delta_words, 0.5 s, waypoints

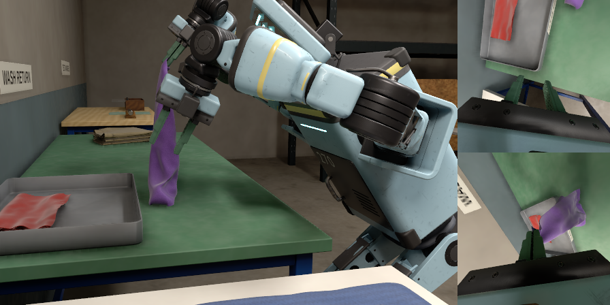R -178 -43 1330, -63 78 -9, 78 63 -4, 2. L -121 128 868, -46 87 17, 88 43 20, 41. Base. Camera 339, 0 17 99, 100 -1 0

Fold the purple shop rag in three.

R right 7 down 39 away 71 tipnear 4 cw 5 tipright 10 close 1 L right 0 B501500500
